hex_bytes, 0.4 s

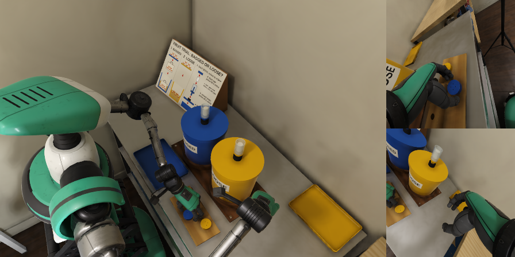R 177 813 361, -3 100 -3, 56 4 83, 44, tips 15 17 124, 24 76 125, 7 76 125, -10 40 66, -21 39 59. L -21 1093 491, 1 100 -2, -86 2 52, 53, tips 15 -13 124, 23 -81 126, 7 -81 125, -10 -40 66, -22 -39 59. Base. Camera 1898, 0 76 65, 100 0 0

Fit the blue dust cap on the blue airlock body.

8008008008008008008B48008008008008008008008008008008008008008008008057FB81E800800800742800800800800800800800800800800800800800800800800800800
